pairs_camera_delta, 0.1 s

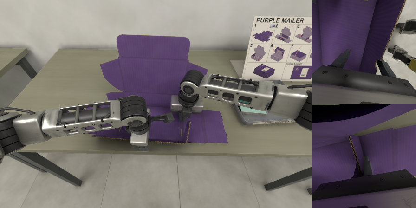R 110 59 606, 0 59 81, 100 6 -5, 3. L -36 118 529, 8 48 87, -7 88 -48, 80. Base. Head 0 50. Camera 516, 0 -65 -76

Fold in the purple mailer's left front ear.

R: position x=+2 y=+7 z=+6 rotation rx=-1.2 ry=+0.2 rz=+0.3 grip=+1 | L: position x=-3 y=+0 z=-4 rotation rx=+4.5 ry=-2.6 rz=+1.6 grip=+6 | base forward=+0 left=+0 turn_left=+0.0
